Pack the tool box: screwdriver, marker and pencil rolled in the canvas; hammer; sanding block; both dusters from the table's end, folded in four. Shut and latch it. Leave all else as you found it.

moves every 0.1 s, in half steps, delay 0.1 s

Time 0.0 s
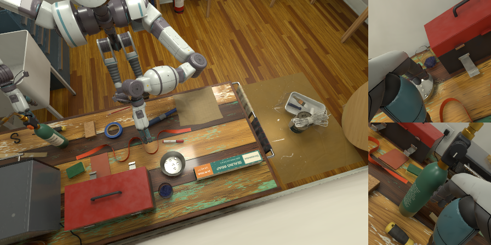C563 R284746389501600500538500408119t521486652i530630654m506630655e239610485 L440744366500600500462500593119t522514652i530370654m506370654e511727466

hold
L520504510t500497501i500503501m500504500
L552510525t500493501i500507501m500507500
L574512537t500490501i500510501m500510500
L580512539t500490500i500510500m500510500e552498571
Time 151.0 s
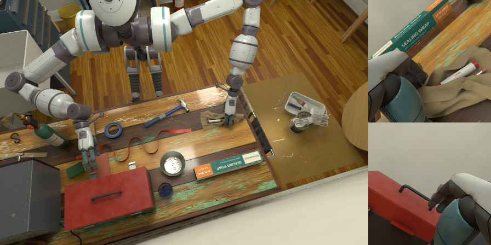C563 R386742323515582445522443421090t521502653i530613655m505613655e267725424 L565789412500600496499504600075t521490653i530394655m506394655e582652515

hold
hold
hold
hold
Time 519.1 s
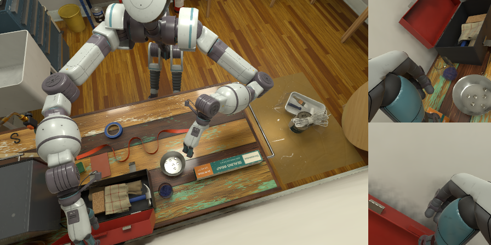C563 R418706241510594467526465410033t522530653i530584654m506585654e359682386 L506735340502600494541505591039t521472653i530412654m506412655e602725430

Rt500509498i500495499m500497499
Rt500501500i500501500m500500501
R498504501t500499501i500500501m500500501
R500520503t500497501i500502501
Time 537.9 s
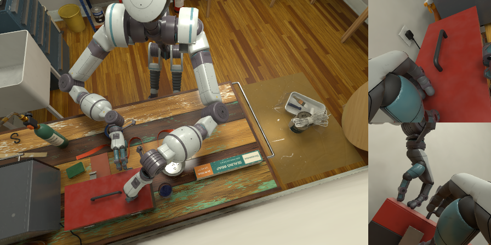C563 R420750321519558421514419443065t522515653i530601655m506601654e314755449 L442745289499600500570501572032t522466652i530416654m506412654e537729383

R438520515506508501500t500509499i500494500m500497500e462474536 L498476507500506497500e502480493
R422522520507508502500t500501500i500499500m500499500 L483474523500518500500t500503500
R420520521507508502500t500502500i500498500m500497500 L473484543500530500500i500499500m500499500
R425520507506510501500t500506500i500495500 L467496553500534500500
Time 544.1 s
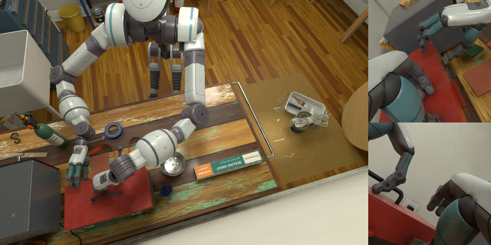C563 R370749299501558418501418442070t520512653i530603654m506603654e305745454 L408745295499600500593501536040t521473653i530412655m506411655e510724377

R504504482 Lt501501501
R503506480
R503508480t503504500
R501508484 Li500499500
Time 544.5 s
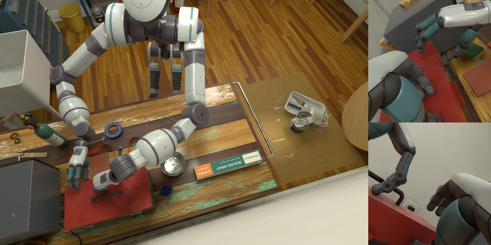C563 R371749297501558419501419442073t519510653i530603654m506603654e305745453 L408745295499600500593501536040t521472653i529412655m506411655e510724377

Rt504505501
Rt505506501
hold
R499506496t506503501i500504500m500504500 L500504497t501505500i501496499m500498500
R497502515499500498500 L502490499t502507500i501494499m500496500
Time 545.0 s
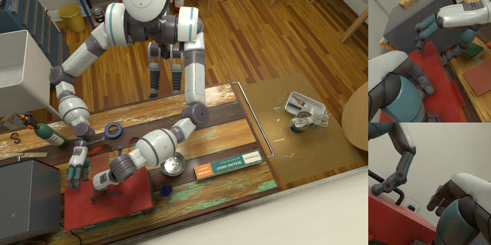C563 R371749297501559419501419441073t519510653i530603654m506603654e305744453 L408745295500600500593500536040t521472653i529412655m506411655e510724377

R494496532502500499500t506501501 L503474500t501507500
R496490544t502499501e475478529 L502460503t500502500i500499501
R498484547503500500500t498496500i500502500m500502500e472470526 L518458517t499501500i500499501m500497500e522482496
R500476540507500500500t497492499i500505500m500505500 L547462535500498500500t499504500i500496500m500494500
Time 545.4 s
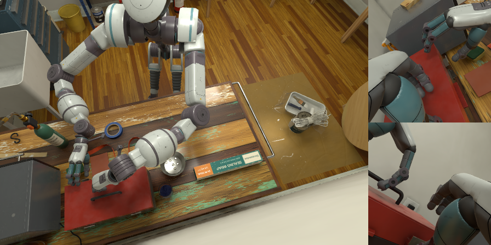C563 R370748304501560420501420440075t525511654i530607654m506607654e300740458 L409739296500600500593500536051t522478653i530406655m506407655e512721376

R505472536510498500500t497490499i500508500m500508500 L570464545t499507500i500492500m500491500
R508474534511496501500t498489500i500510500m500510500 L578464549502496499500t499510500i500490500m500490500
R508472534511496501500t499489500i500510500m500511500 L577464552502496499500t500510500i500490500m500490500
R504470535510498500500t500492500i500508500 L573464552503496500500
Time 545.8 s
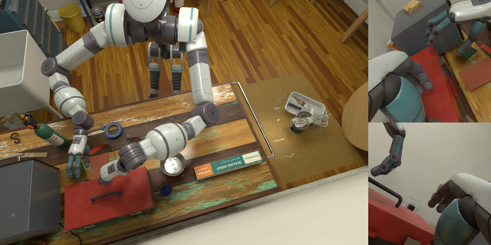C563 R371742313502565424503424435098t521499653i530617655m505617654e295731461 L423731305500600499592500538070t521487654i530397655m506397655e530723379

R504472535510498500500 L573464552503496500500
R506472534511498501500 L575464551e574496521
R507472535513498500500 L576466550502498499500e575492523
R508472534510498500500 L576464550502496499500
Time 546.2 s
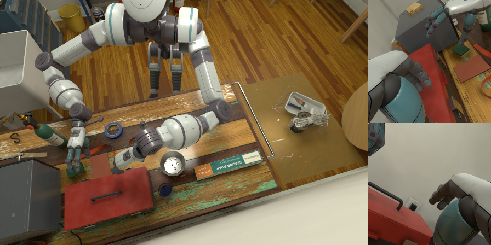C563 R372736321503571429504429429110t521493653i530624655m505623654e291723464 L439723317500600499592501540079t521492654i530392655m506392655e546723384

R506472534510498500500 L576462553503496500500
R506472534510498500500 L575462551503496500500
R503478528508498501500e489466509 L558472539
L529488518
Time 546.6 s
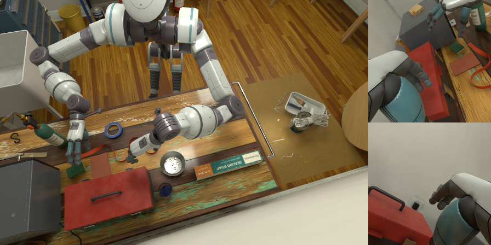C563 R373730328504576435505434425110t521493653i530624655m505623654e288716467 L455715327499600499590501543080t521492654i530392655m506392655e560722390

hold
R498504497502500499500
hold
L501498502
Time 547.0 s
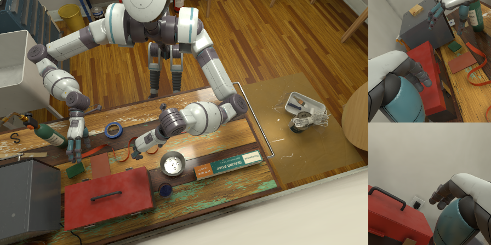C563 R373730329504577436505436423110t521493653i530624655m505623654e288716467 L457715328500600500590500543080t521492654i530392655m506392655e560722390

hold
R500498500
R500498500 L501500502
R501496502
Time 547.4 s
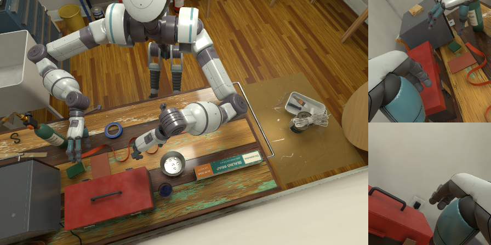C563 R374730329504577436505436424110t521493653i530624655m505623654e288715467 L457714329500600500590500543080t521492654i530392655m506392655e560722390

hold
hold
hold
hold
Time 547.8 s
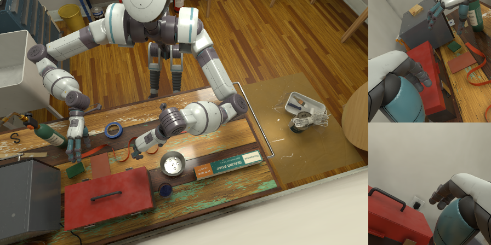C563 R374729330504577436505436424110t521493653i530624655m505623654e288715467 L457714329500600500590500543080t521492654i530392655m506392655e560722390

hold
hold
hold
hold
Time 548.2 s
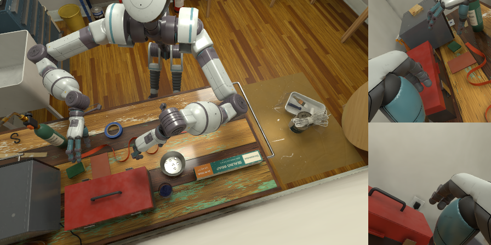C563 R374729329504577436505436424110t521493653i530624655m505623654e288715467 L457714329500600500590500543080t521492654i530392655m506392655e560722390

hold
hold
hold
hold
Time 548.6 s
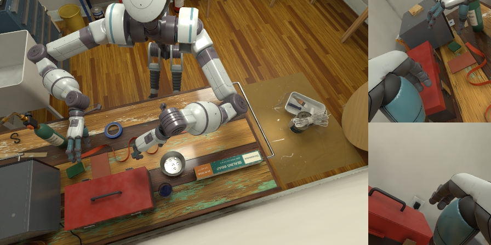C563 R374729330504577436505436424110t521493653i530624655m505623654e288715467 L457714329500600500590500543080t521492654i530392655m506392655e560722390

done
